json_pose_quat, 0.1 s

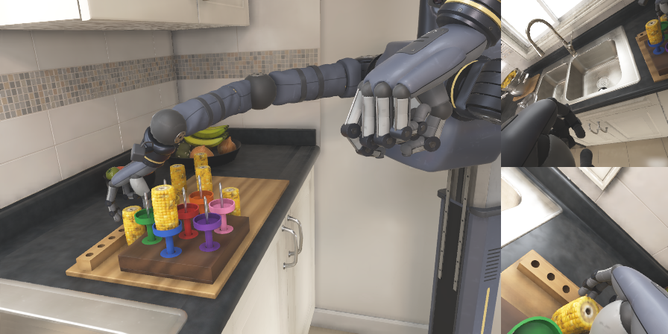R 746 -61 82, 0 0 -100, 88 -47 0, 51, tips 15 13 124, 24 80 125, 7 80 125, -10 40 66, -21 39 60. L 441 441 307, 0 0 -100, -99 17 0, 6, tips 17 -32 106, 18 -63 108, 7 -43 74, -10 -40 66, -22 -39 60. Base. Camera 684 791 437, -23 -92 -31, -96 26 -6
{"right": {"position": [0.746, -0.061, 0.082], "rotation": [0.000, 0.858, 0.514, 0.000], "gripper": 0.051, "thumb": [0.015, 0.013, 0.124], "index": [0.024, 0.080, 0.125], "middle": [0.007, 0.080, 0.125], "ring": [-0.010, 0.040, 0.066], "little": [-0.021, 0.039, 0.060]}, "left": {"position": [0.441, 0.441, 0.307], "rotation": [0.001, -0.645, 0.764, 0.000], "gripper": 0.006, "thumb": [0.017, -0.032, 0.106], "index": [0.018, -0.063, 0.108], "middle": [0.007, -0.043, 0.074], "ring": [-0.010, -0.040, 0.066], "little": [-0.022, -0.039, 0.060]}, "base": [0.000, 0.000, 0.000]}

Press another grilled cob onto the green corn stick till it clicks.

{"right": {"position": [0.745, -0.061, 0.077], "rotation": [0.000, 0.858, 0.513, 0.001], "index": [0.024, 0.081, 0.125], "little": [-0.021, 0.040, 0.060]}, "left": {"position": [0.440, 0.441, 0.307], "index": [0.018, -0.062, 0.108], "middle": [0.007, -0.044, 0.073], "little": [-0.022, -0.040, 0.059]}}
